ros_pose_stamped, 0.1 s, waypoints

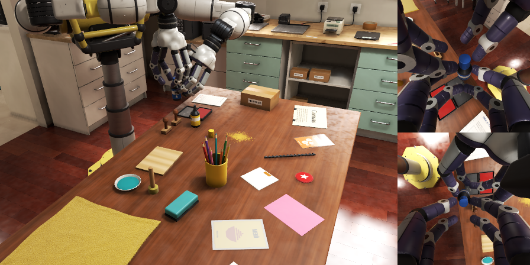R 671 95 185, -1 0 -100, 89 46 -1, 35, tips 30 -31 234, 29 30 234, -29 30 234, -29 -31 235. L 660 147 117, -1 -68 -73, -100 1 0, 35, tips 29 31 234, 29 -29 234, -29 -10 227, -29 10 227. Camera 1994 -514 739, -76 42 -50, 50 86 -3
right_pose: {position: {x: 0.6714, y: 0.0953, z: 0.1854}, orientation: {x: -0.520, y: -0.854, z: 0.001, w: 0.005}}
right_gripper: {position: 0.0352}
right_thumb: {thumb_x: 0.0297, thumb_y: -0.0305, thumb_z: 0.2342}
right_index: {index_x: 0.0295, index_y: 0.0303, index_z: 0.2343}
right_middle: {middle_x: -0.0295, middle_y: 0.0304, middle_z: 0.2342}
right_ring: {ring_x: -0.0295, ring_y: -0.0306, ring_z: 0.2345}
left_pose: {position: {x: 0.6602, y: 0.1474, z: 0.1169}, orientation: {x: 0.657, y: -0.660, z: 0.256, w: 0.259}}
left_gripper: {position: 0.0345}
left_thumb: {thumb_x: 0.0291, thumb_y: 0.0311, thumb_z: 0.2337}
left_index: {index_x: 0.0295, index_y: -0.0290, index_z: 0.2340}
left_middle: {middle_x: -0.0295, middle_y: -0.0103, middle_z: 0.2269}
left_ring: {ring_x: -0.0295, ring_y: 0.0095, ring_z: 0.2272}

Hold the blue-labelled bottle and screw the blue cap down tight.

right_pose: {position: {x: 0.6792, y: 0.1015, z: 0.1849}, orientation: {x: -0.372, y: -0.928, z: 0.001, w: 0.000}}
right_thumb: {thumb_x: 0.0297, thumb_y: -0.0301, thumb_z: 0.2343}
right_index: {index_x: 0.0295, index_y: 0.0304, index_z: 0.2342}
right_middle: {middle_x: -0.0295, middle_y: 0.0298, middle_z: 0.2343}
right_ring: {ring_x: -0.0295, ring_y: -0.0307, ring_z: 0.2344}
left_pose: {position: {x: 0.6601, y: 0.1472, z: 0.1174}, orientation: {x: 0.656, y: -0.660, z: 0.257, w: 0.260}}
left_gripper: {position: 0.0201}
left_thumb: {thumb_x: 0.0299, thumb_y: 0.0038, thumb_z: 0.2228}
left_index: {index_x: 0.0285, index_y: 0.0090, index_z: 0.2180}
left_middle: {middle_x: -0.0295, middle_y: 0.0054, middle_z: 0.2197}
left_ring: {ring_x: -0.0295, ring_y: -0.0067, ring_z: 0.2193}
